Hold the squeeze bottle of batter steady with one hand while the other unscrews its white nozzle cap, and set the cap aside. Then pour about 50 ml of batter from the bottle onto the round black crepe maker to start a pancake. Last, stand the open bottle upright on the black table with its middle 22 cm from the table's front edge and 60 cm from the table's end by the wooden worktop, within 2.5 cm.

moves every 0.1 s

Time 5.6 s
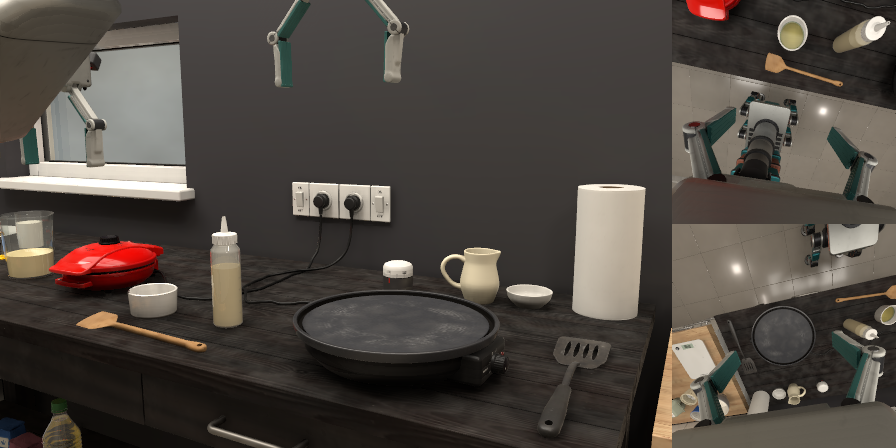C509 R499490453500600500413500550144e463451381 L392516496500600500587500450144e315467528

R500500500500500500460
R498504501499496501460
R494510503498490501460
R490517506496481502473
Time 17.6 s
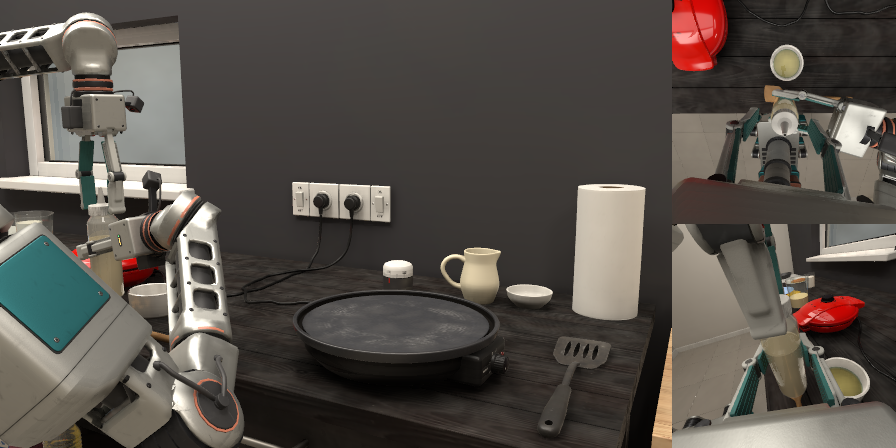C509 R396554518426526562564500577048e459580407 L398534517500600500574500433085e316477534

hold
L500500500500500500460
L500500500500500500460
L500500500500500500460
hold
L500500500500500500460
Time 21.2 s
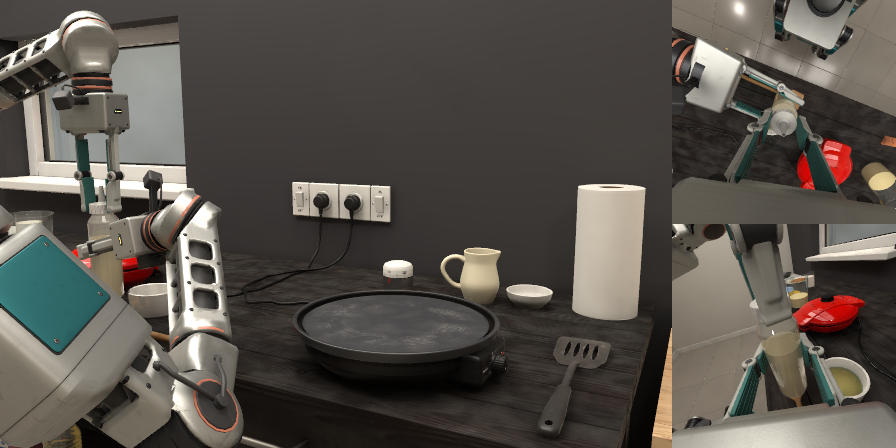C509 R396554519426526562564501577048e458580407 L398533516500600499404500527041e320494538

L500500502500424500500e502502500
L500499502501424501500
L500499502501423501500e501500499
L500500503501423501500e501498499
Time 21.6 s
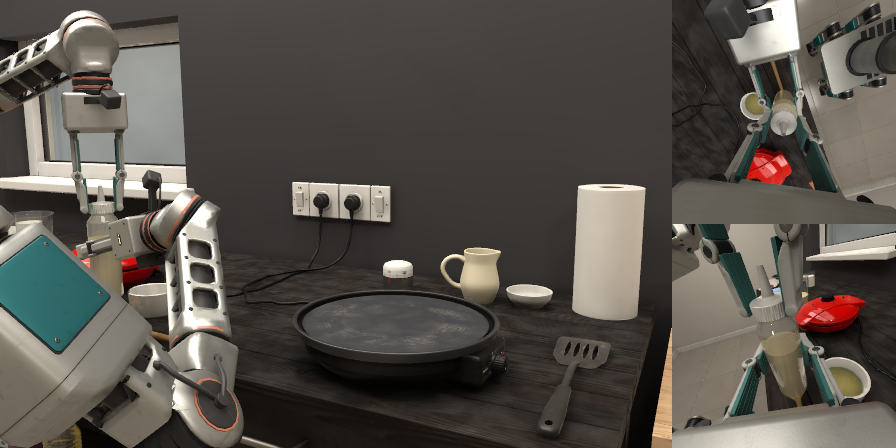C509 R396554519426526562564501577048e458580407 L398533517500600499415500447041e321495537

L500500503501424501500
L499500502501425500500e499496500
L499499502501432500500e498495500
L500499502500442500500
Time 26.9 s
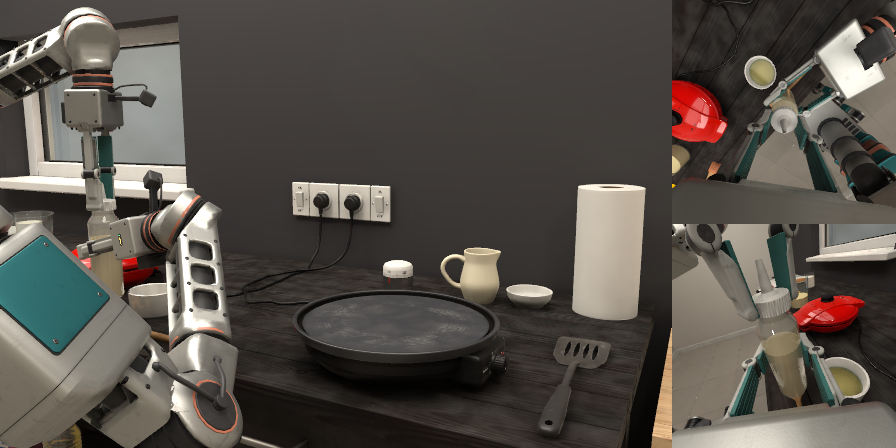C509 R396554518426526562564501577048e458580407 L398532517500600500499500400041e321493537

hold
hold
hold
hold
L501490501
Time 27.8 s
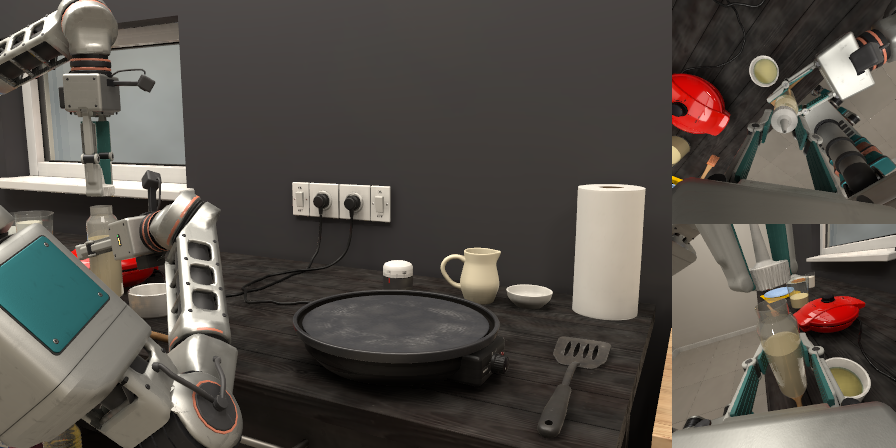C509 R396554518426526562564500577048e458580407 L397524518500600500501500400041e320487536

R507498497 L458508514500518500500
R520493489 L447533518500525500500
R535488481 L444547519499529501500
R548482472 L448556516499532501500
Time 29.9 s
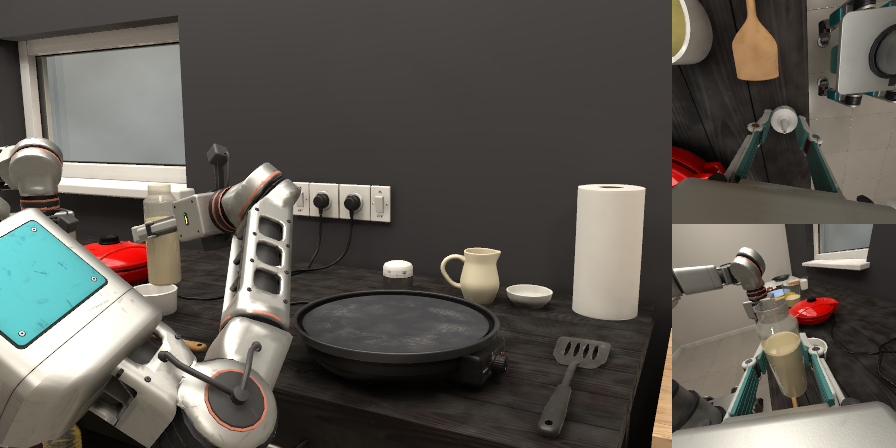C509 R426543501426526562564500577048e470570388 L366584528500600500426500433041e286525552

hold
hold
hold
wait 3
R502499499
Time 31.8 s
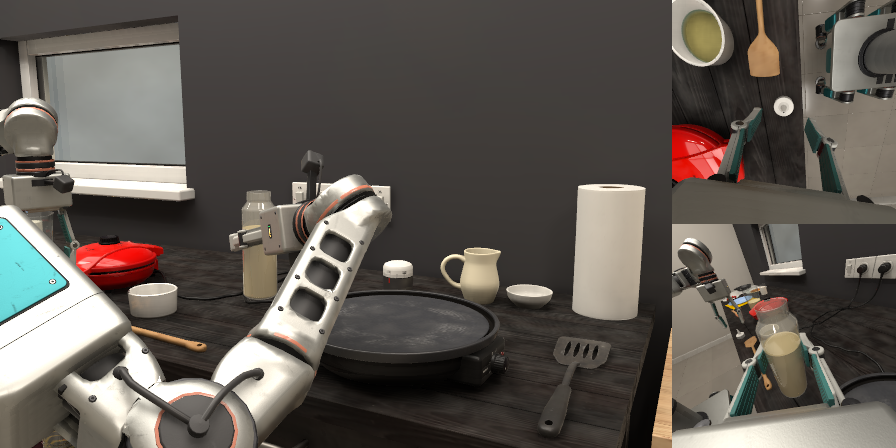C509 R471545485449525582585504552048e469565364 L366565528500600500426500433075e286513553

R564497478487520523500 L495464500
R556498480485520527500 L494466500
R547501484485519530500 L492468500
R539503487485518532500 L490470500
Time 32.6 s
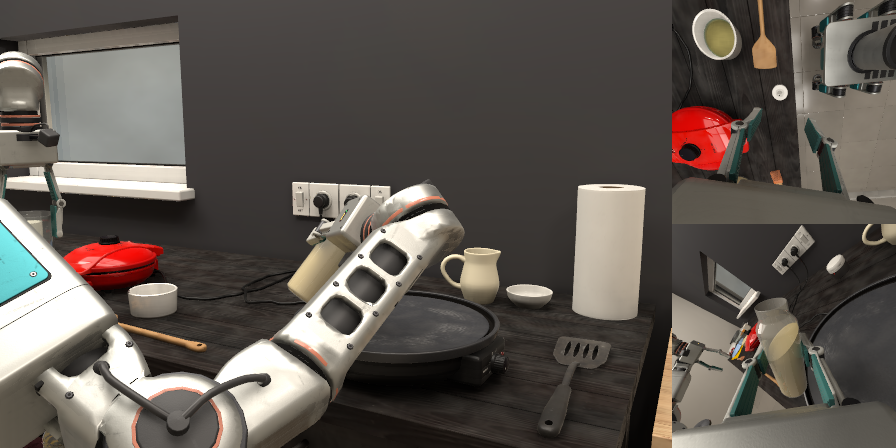C509 R498547476465526590574566509048e469560357 L361547528500600500426500433075e282501552

R507516497487511534500 L492491500
R503517499487510533500e495506499 L495494500
R502518499488509530500
R501517500490508527500 L499499500
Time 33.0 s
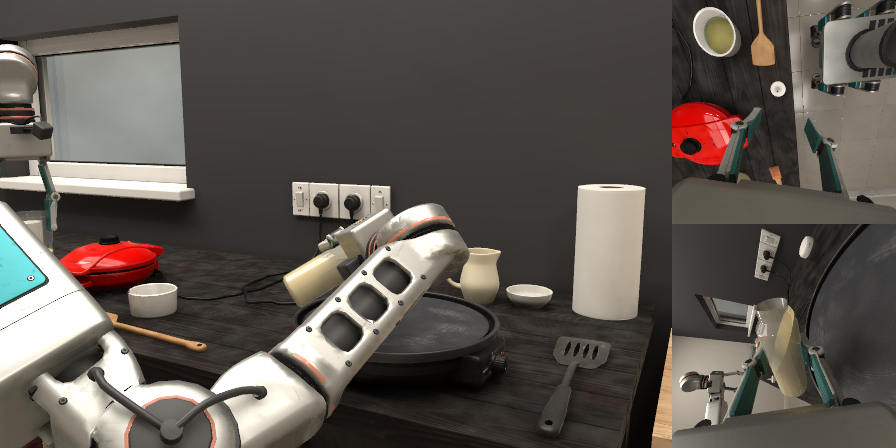C509 R500552475467526591546588492048e468562357 L359544528500600500426500433075e281499552

R500513500491507523500
R500509500493506520500
R499505500494505516500
R499502500495503512500
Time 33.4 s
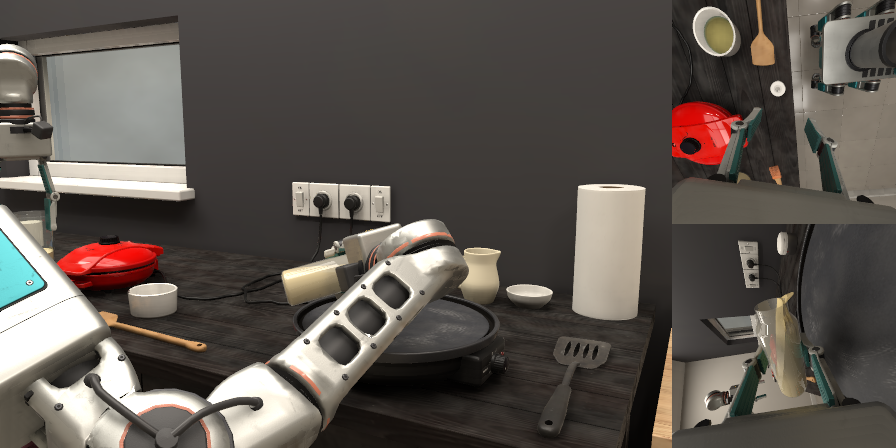C509 R500556475467526591523595481048e466563356 L359544528500600500426500433075e281499552

hold
R500500500
hold
R500500500500500501500
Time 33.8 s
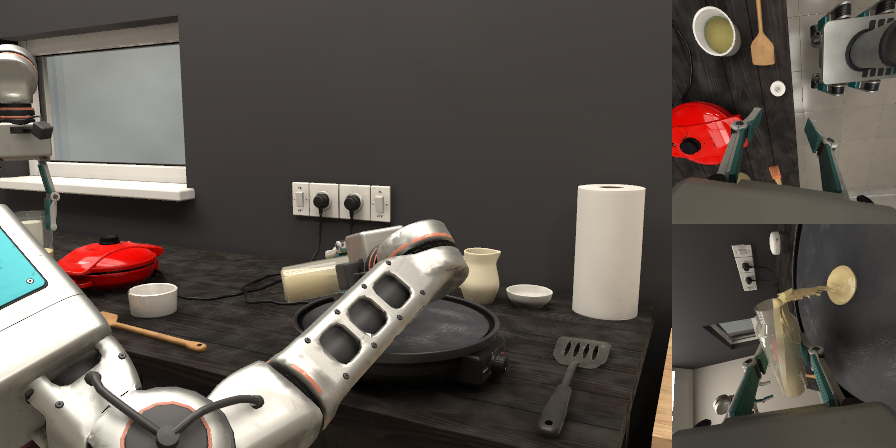C509 R500556475467526591517596478048e467563356 L359544528500600500426500433075e281499552

hold
hold
hold
hold
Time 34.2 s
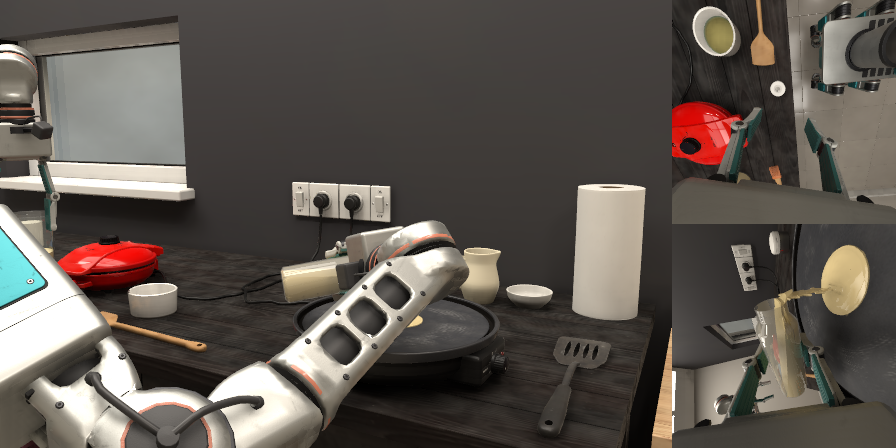C509 R500556475467526591516596478048e467563356 L359544528500600500426500433075e281499552

hold
hold
hold
hold
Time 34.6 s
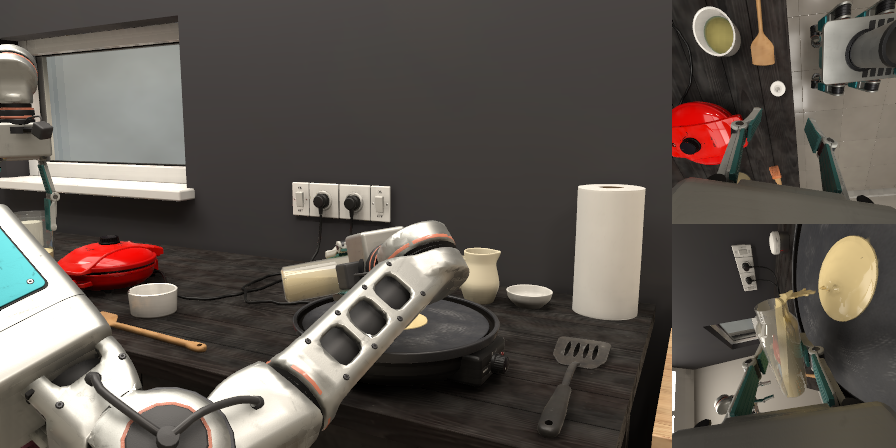C509 R500556475467526591517596478048e467563356 L359544528500600500426500433075e281499552

hold
hold
R500499500502499495500
R500498500504497490500
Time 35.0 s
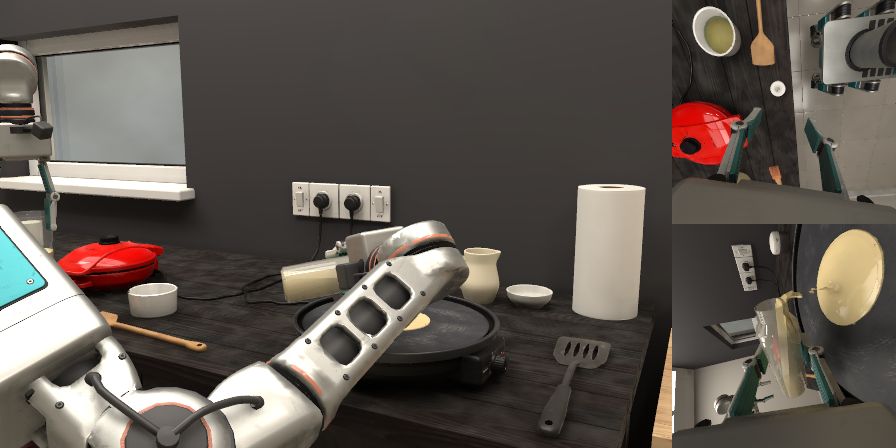C509 R500556475467526591517596479048e467563356 L359544528500600500426500433075e281499552

R499494500507495482500
R498488502509493477500
R495482507511492471500
R490478513512491466500
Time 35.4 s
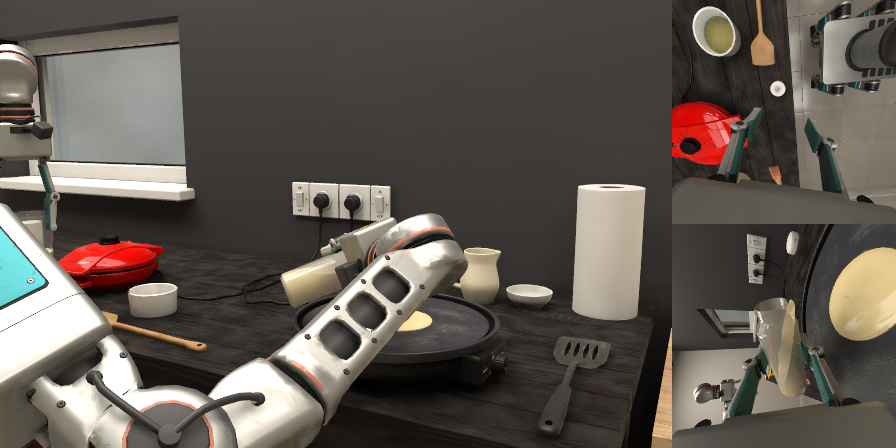C509 R499553476467526591540591489048e467562357 L359544528500600500426500433075e281499552

R484477522514491463500
R478478528514491462500
R475481534514492461500e504506518
R472485537514493461500
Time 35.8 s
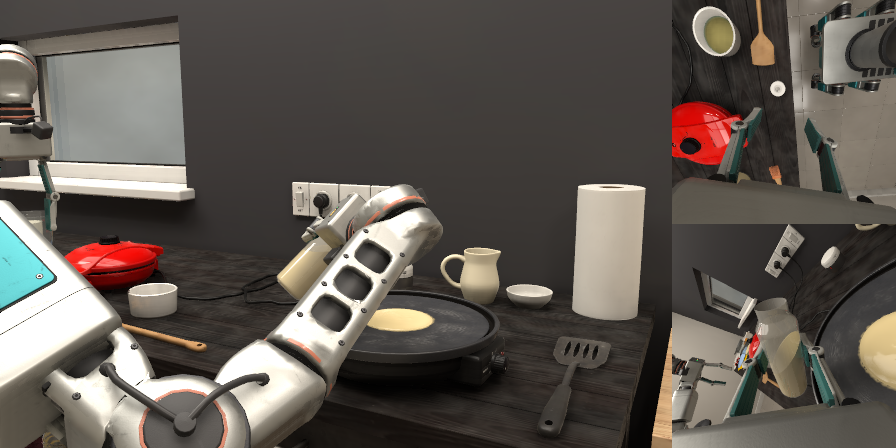C509 R494547483469526591573568506048e469562360 L359544528500600500426500433075e281499552

R470490540513494460500
R468493543513496460500
R465496548512498460500
R461498552510499462500e502507527
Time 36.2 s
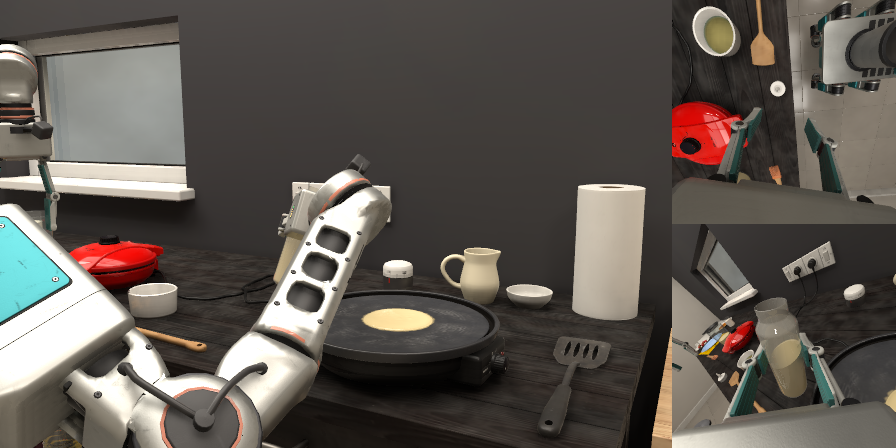C509 R484544497475527593594529517048e470564367 L359544528500600500426500433075e281499552

R458501556507503470500e501510535
R456505558504506481500e498515542
R459516554503508490500e490523542
R464528547502507496500e482529537
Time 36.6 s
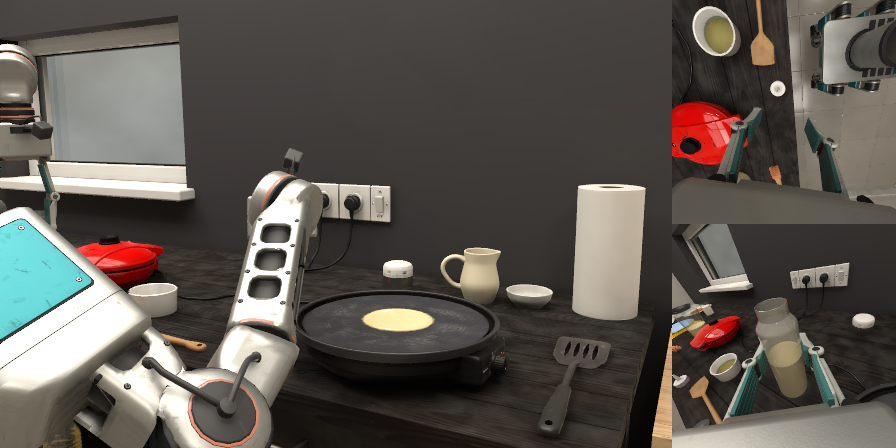C509 R471546515487527595599501514048e470568378 L359544528500600500426500433075e281499552

R474540533501505499500e478530524
R483546521
R492545510500502501500
R497540504
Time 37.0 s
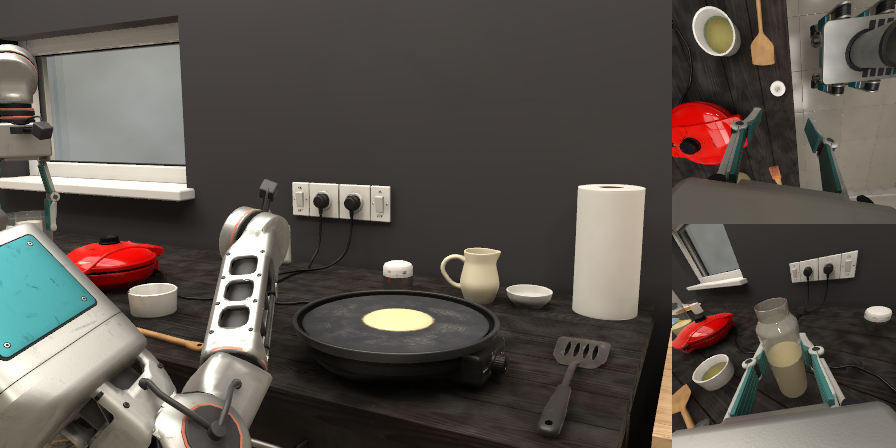C509 R465559523491526596600500509048e463577384 L359544528500600500426500433075e281499552

R499531501
R499523500
R499514500
hold
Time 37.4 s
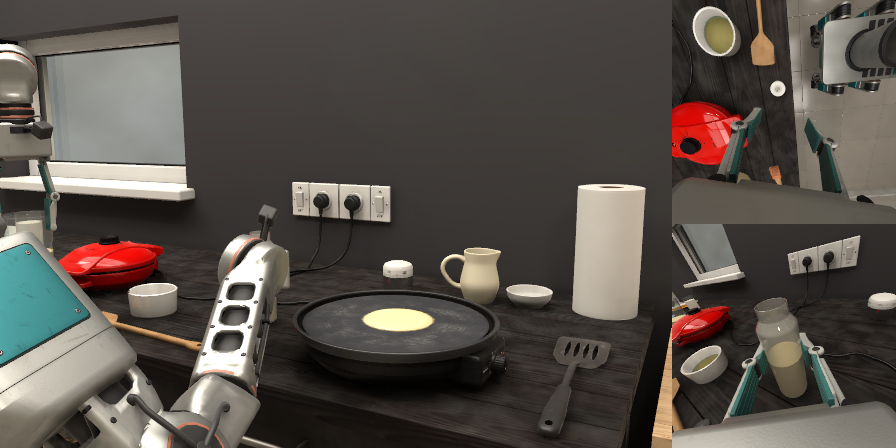C509 R464567524491525596600500509048e460580382 L359544528500600500426500433075e281499552

hold
hold
R500493500
R501484499
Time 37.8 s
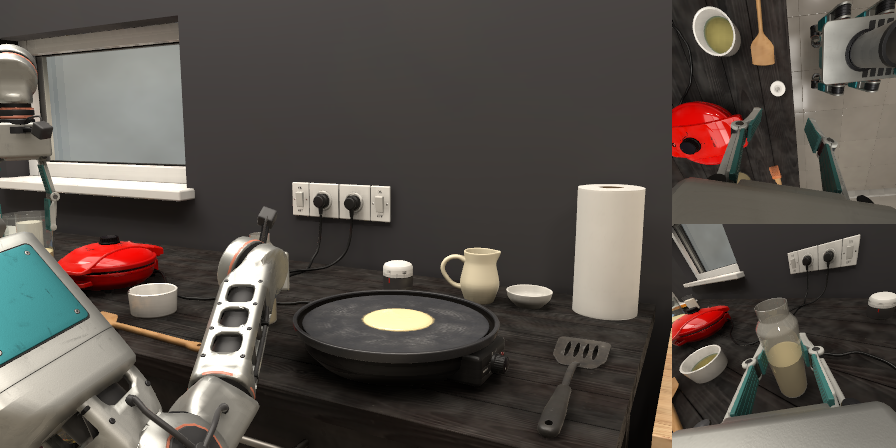C509 R464568524491526596600500509048e460580382 L359544528500600500426500433075e281499552

R503470496
R507459491500499499500
R513451482500497500500
R521448472500495500500
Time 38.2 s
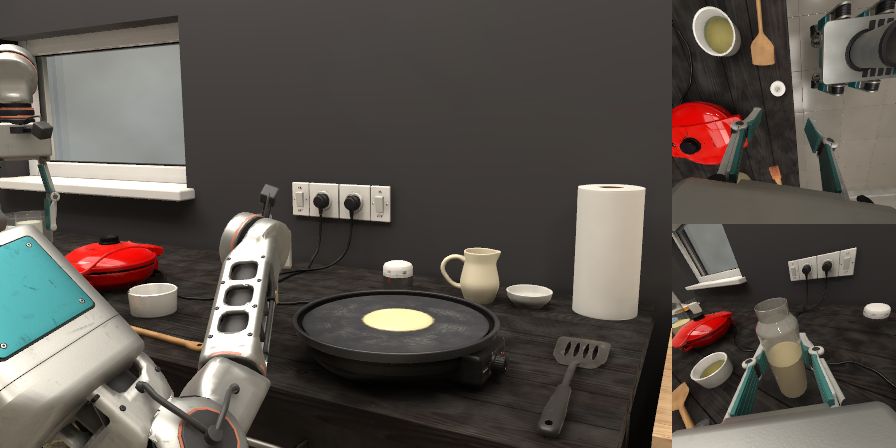C509 R466557521491526596600500509048e465575382 L359544528500600500426500433075e281499552

R529457460500493501500
R535470451500493502500e516469459
R541483444499493508500e506477456
R544490440498494514500e500484458
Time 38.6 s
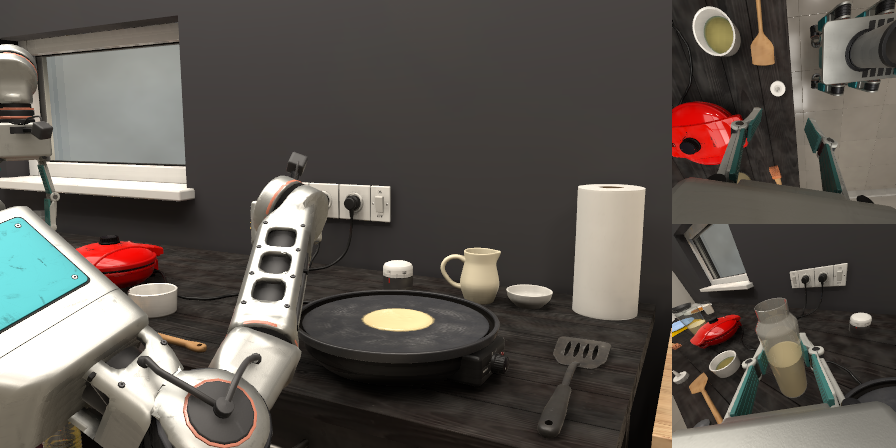C509 R476546508484526595599503516048e471565371 L359544528500600500426500433075e281500552

R546494438495496521500e497487463
R545496439494498527500e497488468
R541498443492500531500e497488474
R537501449490502535500
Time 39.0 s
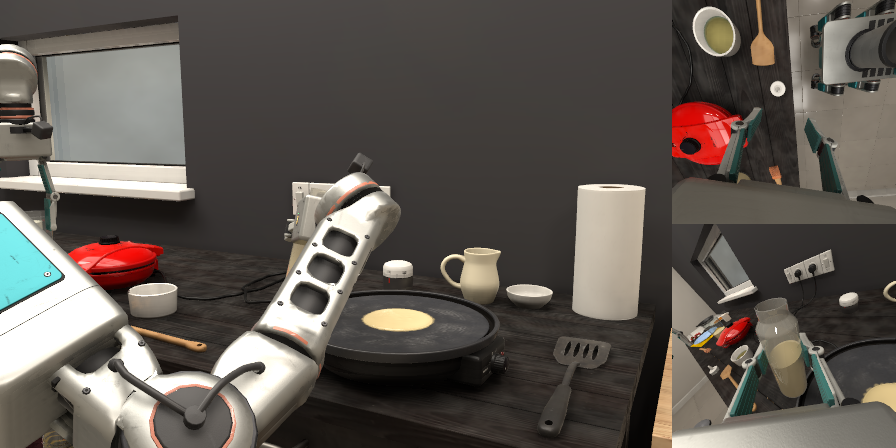C509 R490545489474526593594529518048e470561360 L359544528500600500426500433075e281499552

R530504459489504536500
R524508468488505537500
R516512478487507537500
R511515485487508536500
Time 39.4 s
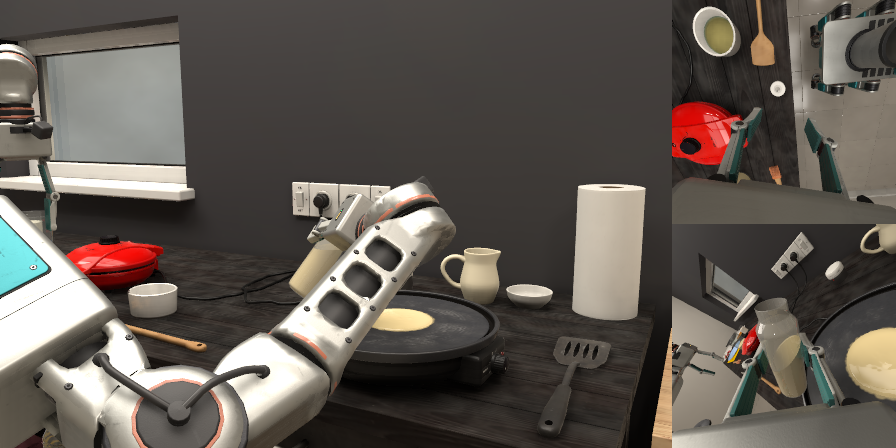C509 R498546477468525591576564509048e469558356 L359544528500600500426500433075e281499552

R506517491487509535500
R504518495487509534500
R502518498488509531500
R501518499489508528500
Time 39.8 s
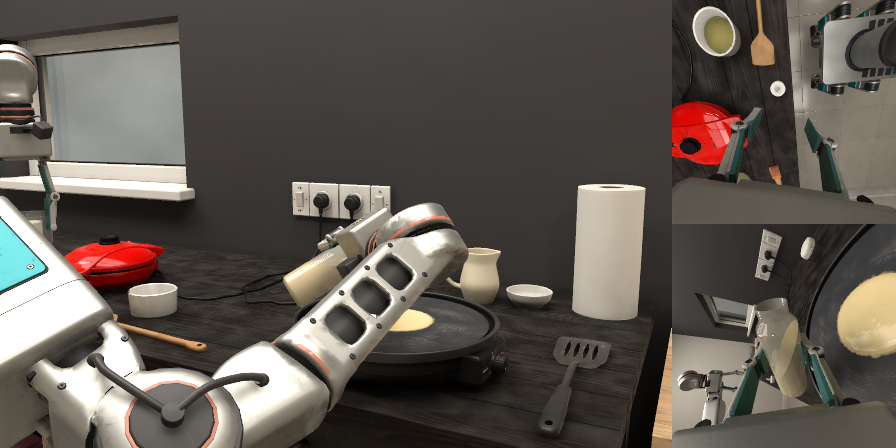C509 R500552475467526591547588492048e469558354 L359544528500600500426500433075e281499552

R500514499491507524500
R500510500493506520500
R500506500494504516500
R500503500495503512500
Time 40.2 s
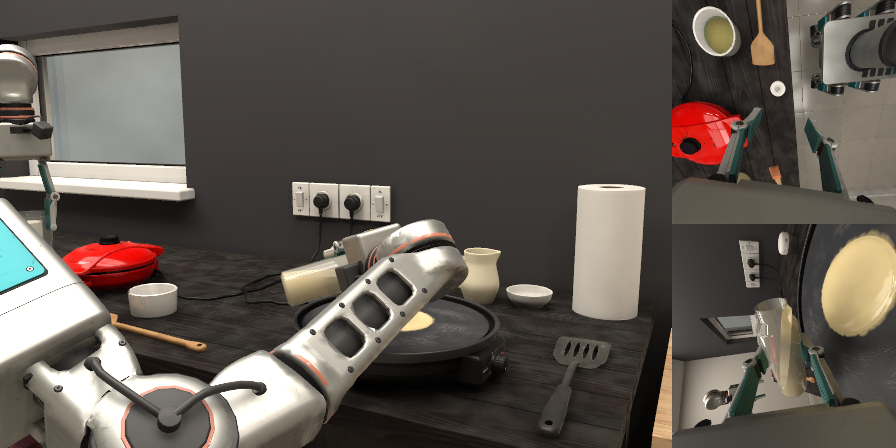C509 R500556475467526591524595482048e468559354 L359544528500600500426500433075e281499552

hold
hold
hold
R499500500500500501500
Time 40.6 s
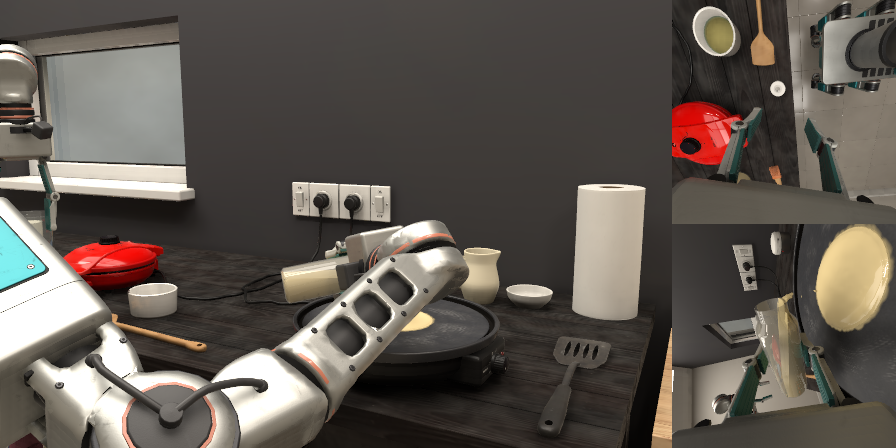C509 R500556475467526591518596479048e468559353 L359544528500600500426500433075e281499552

hold
hold
R500499500
hold
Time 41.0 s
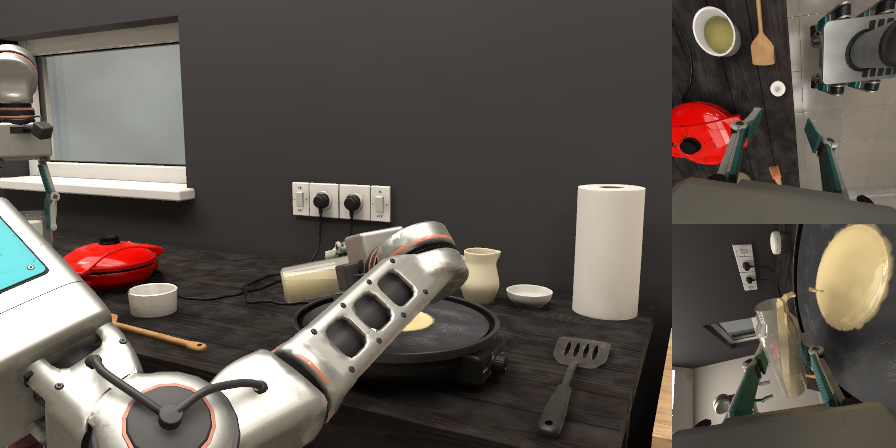C509 R500556475467526591518596479048e468559353 L359544528500600500426500433075e281499552

hold
hold
hold
hold
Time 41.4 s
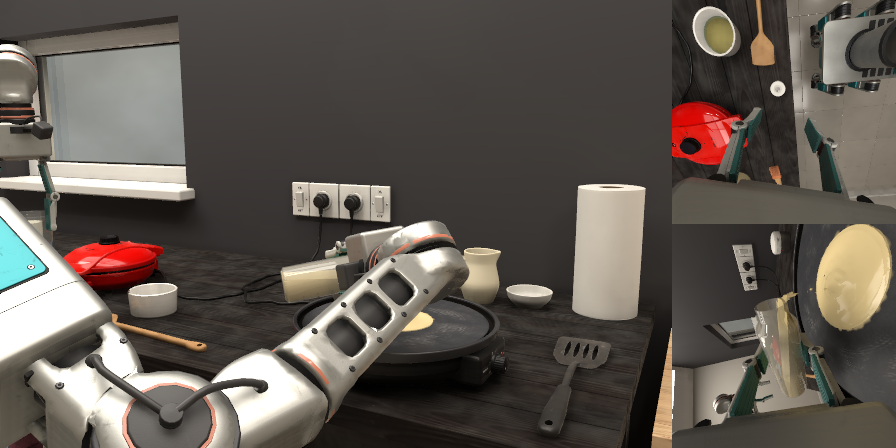C509 R500556475467526591518596479048e468559354 L359544528500600500426500433075e281499552

hold
hold
hold
hold
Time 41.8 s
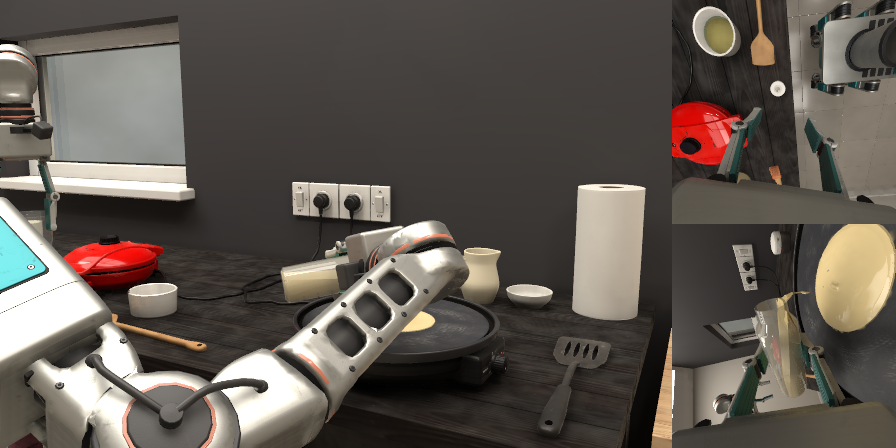C509 R500556475467526591518596479048e468559354 L359544528500600500426500433075e281499552

hold
hold
R500500500502499495500
R500499500504497490500
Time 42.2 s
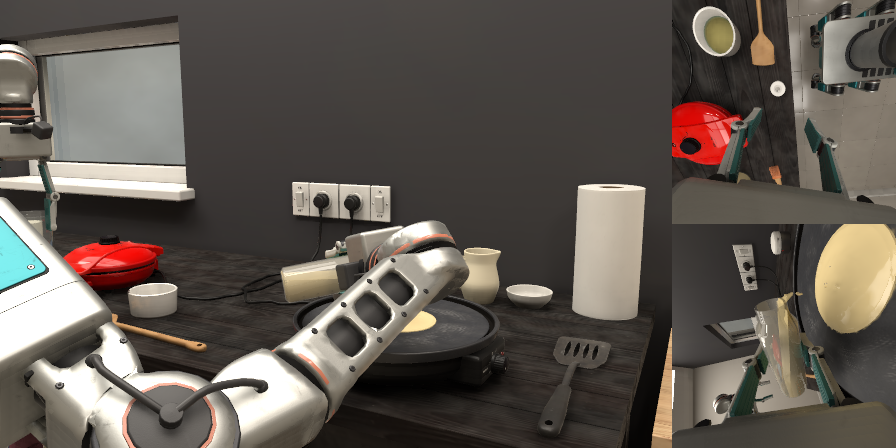C509 R500556475467526591518596479048e468559354 L359544528500600500426500433075e281499552

R499494500507495482500e500504503
R498487502509493477500
R494481507511492471500
R490477514512491467500
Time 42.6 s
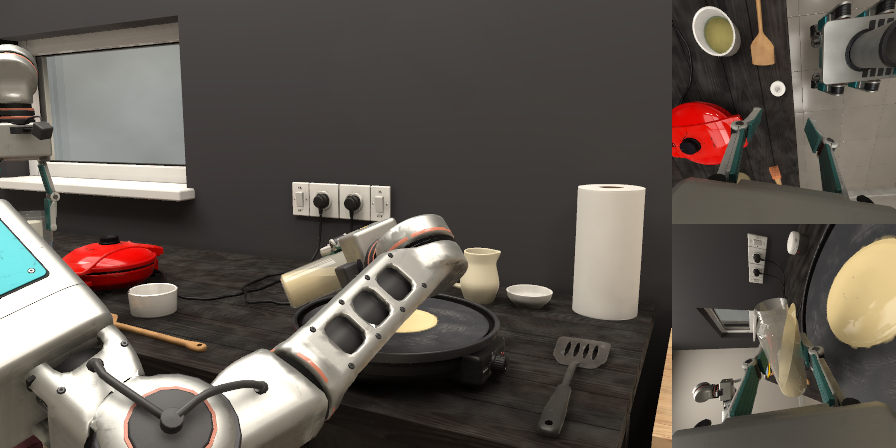C509 R499553476467526591541591489048e468559355 L359544528500600500426500433075e281500552

R484477522513491463500
R479479529514491462500
R474482534514492461500
R472485538514493461500
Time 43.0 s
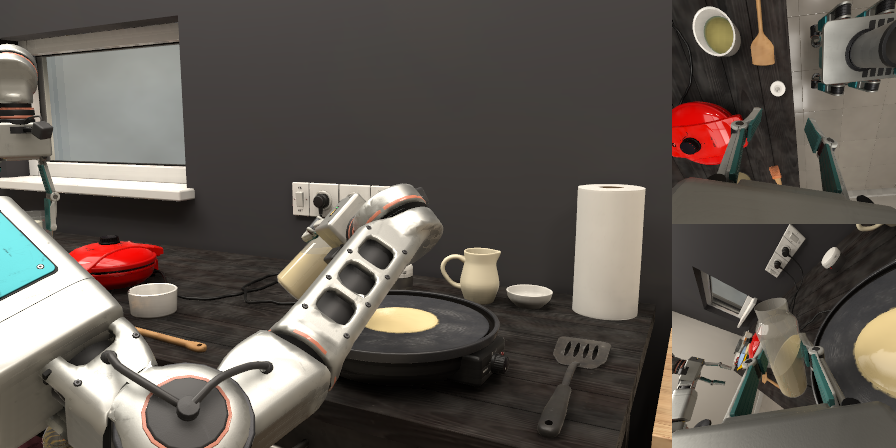C509 R494547484468526591574567506048e470559358 L359544528500600500426500433075e281499552

R469489540513495460500
R468493543513496460500e502509520
R465496547512498460500e502509524
R462498552510499462500e503509529
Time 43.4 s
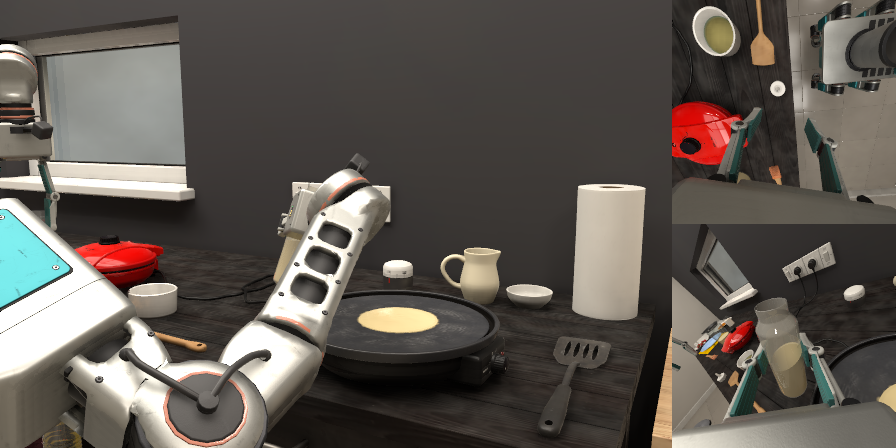C509 R484544497475527593594528517048e472561364 L359544528500600500426500433075e281499552

R458501557507503471500e503510536
R456505558504506481500e500515544
R458517554503508491500
R464529546502507496500
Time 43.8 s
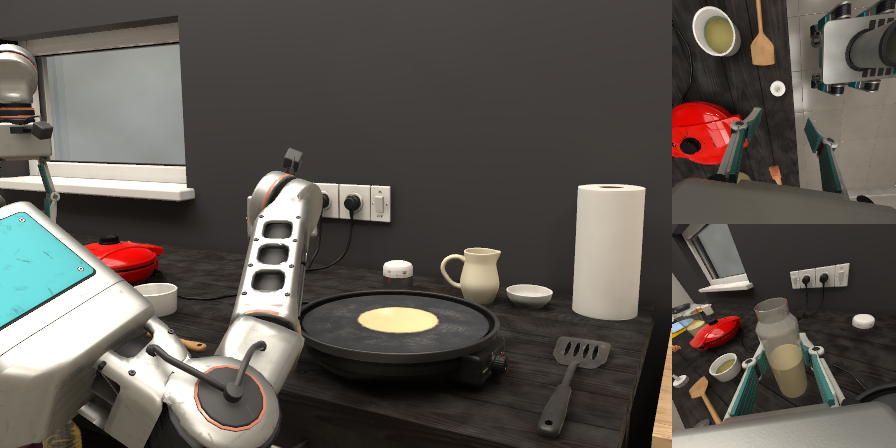C509 R471546515487527595599501514048e472565377 L359544528500600500426500433075e281499552

R474540533501505499500
R484545521
R492545510500502501500
R496540504
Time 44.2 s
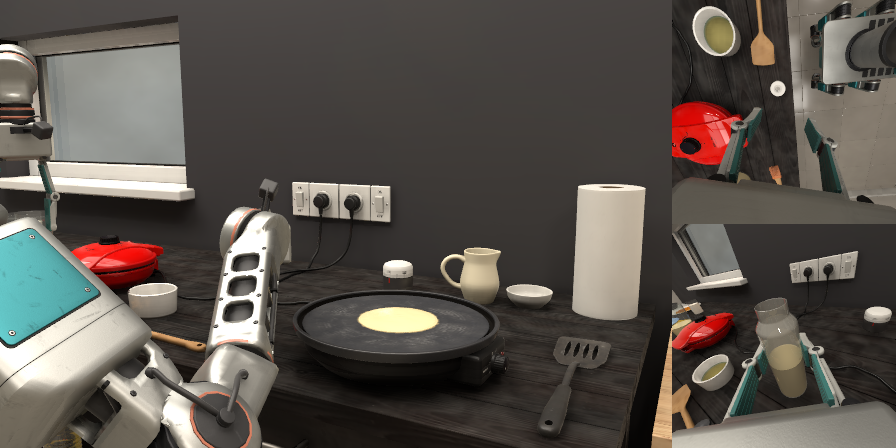C509 R465559523491526596600500510048e466574382 L359544528500600500426500433075e281499552

R498531501
R500522500
R500513500
hold
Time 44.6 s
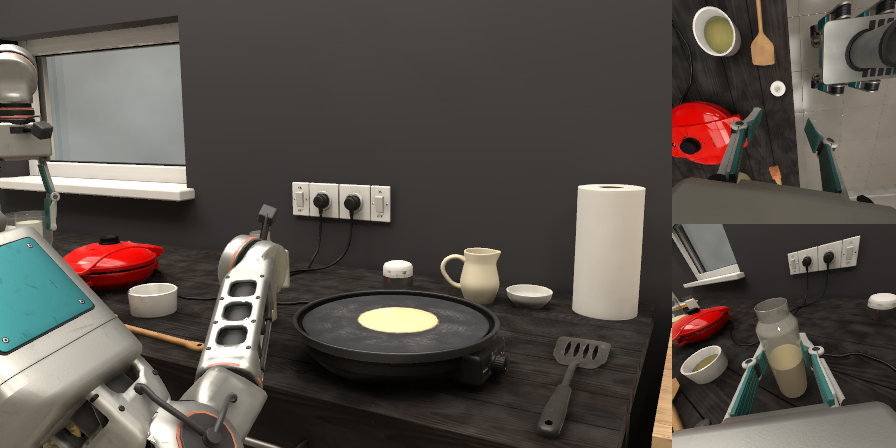C509 R464567524491526596600500509048e463577381 L359544528500600500426500433075e281499552

hold
hold
R500502500500500500540
R500502500500500500540
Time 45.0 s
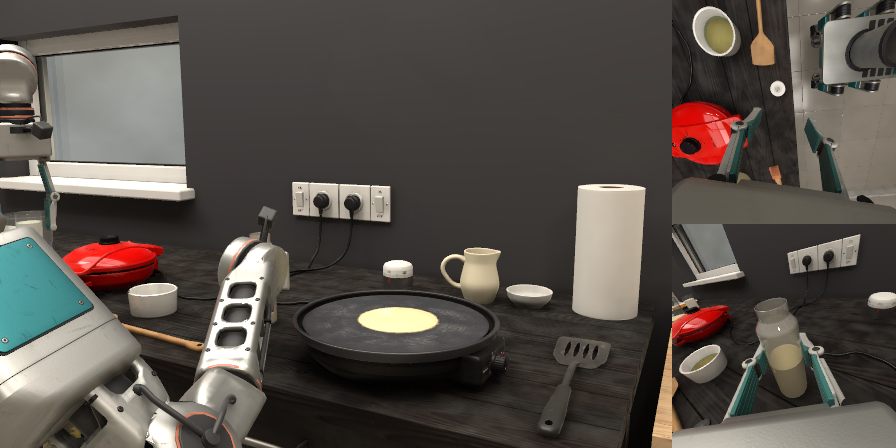C509 R464568524491526596600500509048e463577381 L359544528500600500426500433075e281499552

R500502500500500500540
R500500500500500500540
R500499500500500500533
hold
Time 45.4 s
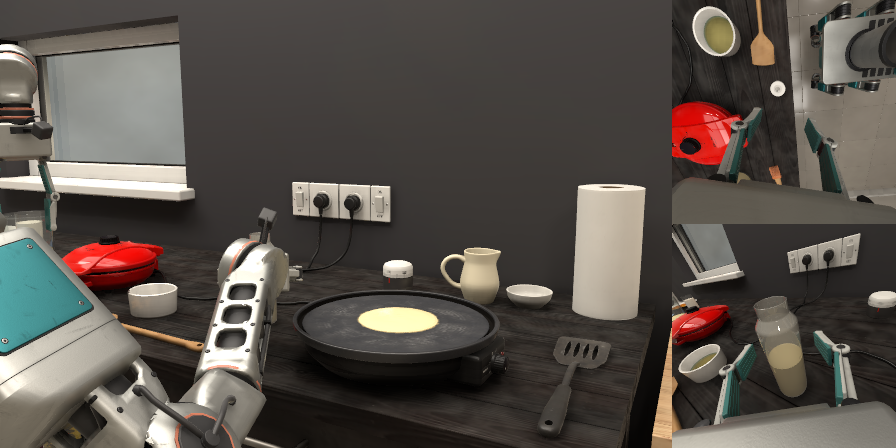C509 R464568524491526596600500509107e462577381 L359544528500600500426500433075e281499552

hold
hold
hold
hold
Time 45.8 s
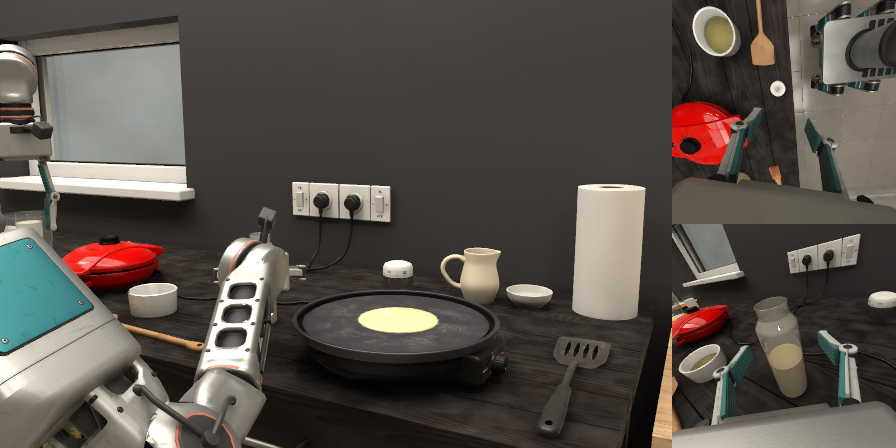C509 R464568524491526596600500509110e462577381 L359544528500600500426500433075e281499552

hold
hold
R500500499
R501497492
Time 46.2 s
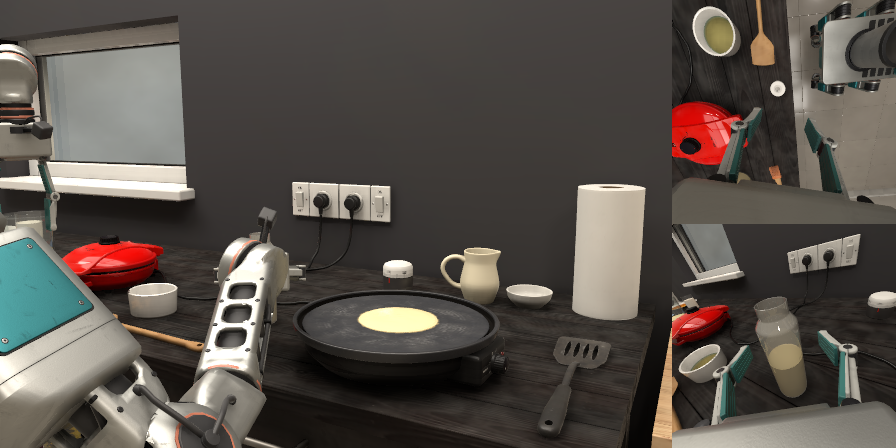C509 R464568524491526596600500509110e462577381 L359544528500600500426500433075e281499552

R501492483
R503485471
R503478462
R504472456
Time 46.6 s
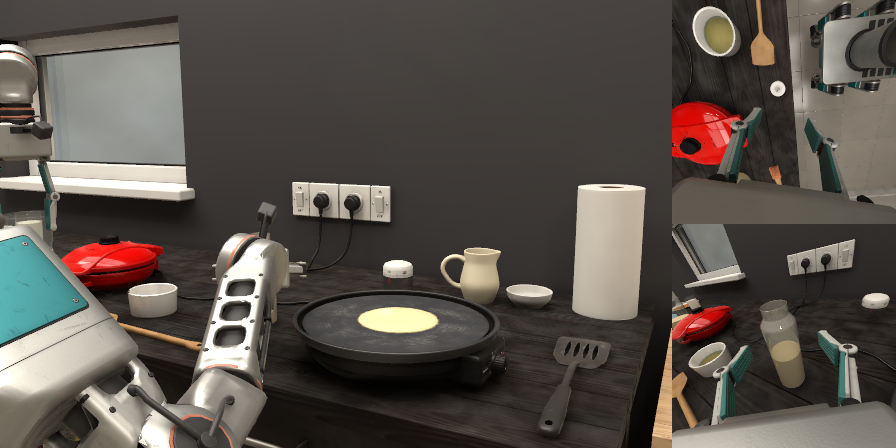C509 R465564516492526596600500509110e464575374 L359544528500600500426500433075e281499552

R504467454
R503466457
R502467462
R502472470
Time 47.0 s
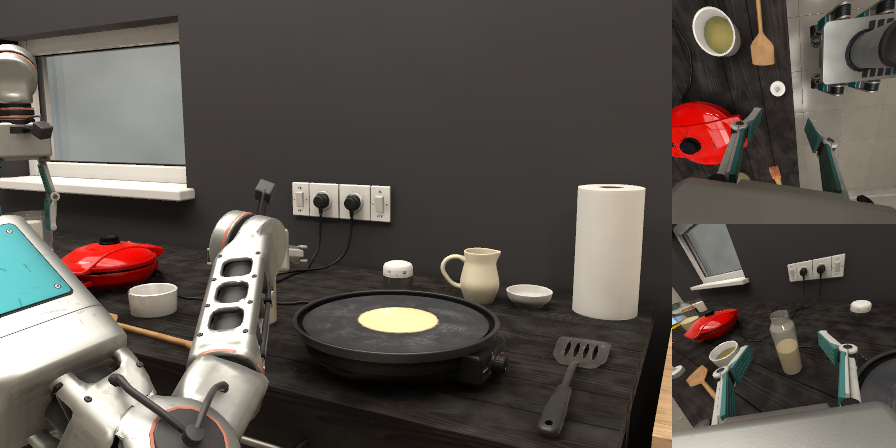C509 R466554503492526596600500508110e466566361 L359544528500600500426500433075e281499552

R501476477
R501484485
hold
hold
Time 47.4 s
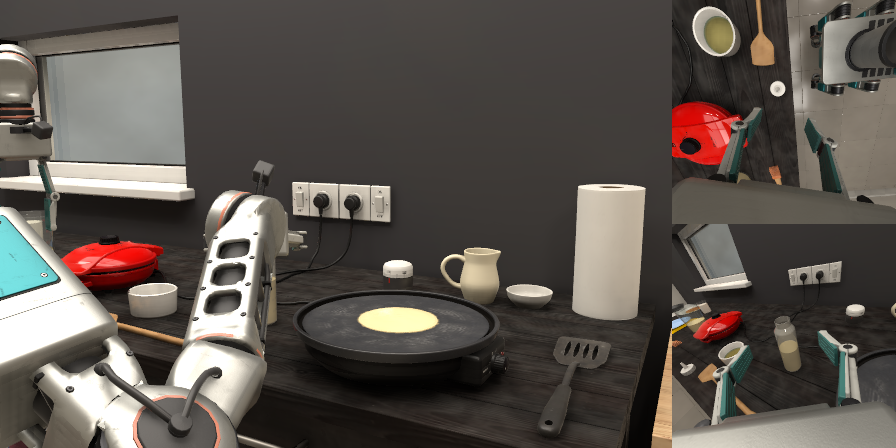C509 R467548497492526596600500509110e467562355 L359544528500600500426500433075e281499552

hold
hold
hold
hold
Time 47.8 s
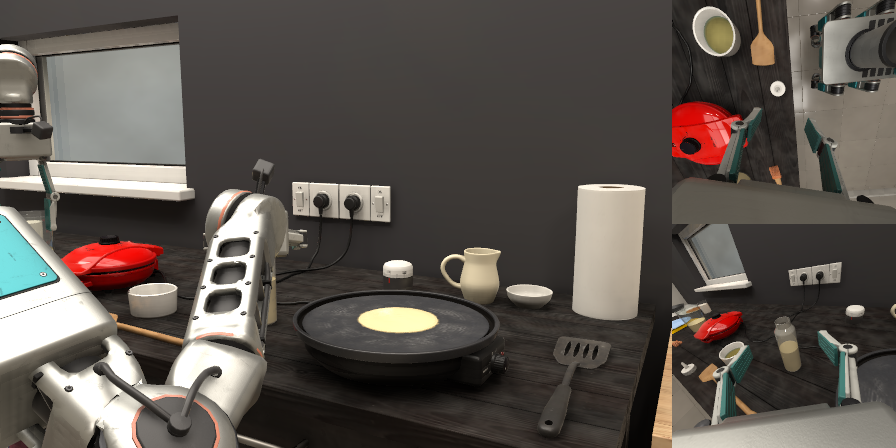C509 R467548496491526596600500509110e467562355 L359544528500600500426500433075e281499552

hold
hold
hold
hold
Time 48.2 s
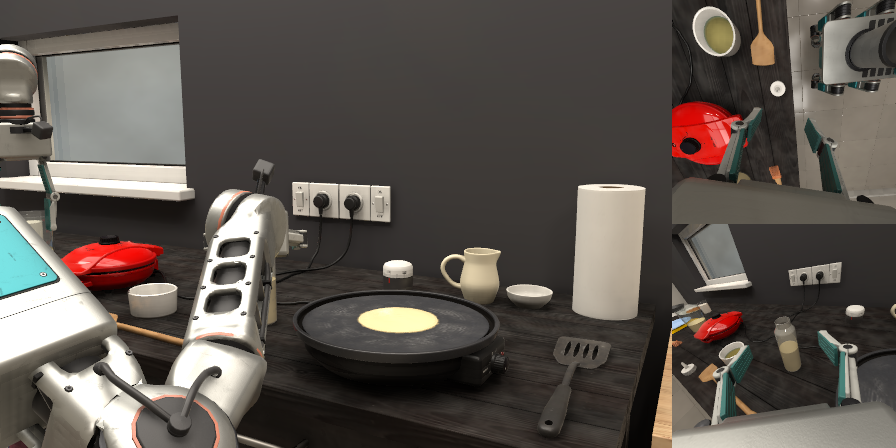C509 R467548496491526596600500509110e467562355 L359544528500600500426500433075e281499552

hold
hold
hold
hold
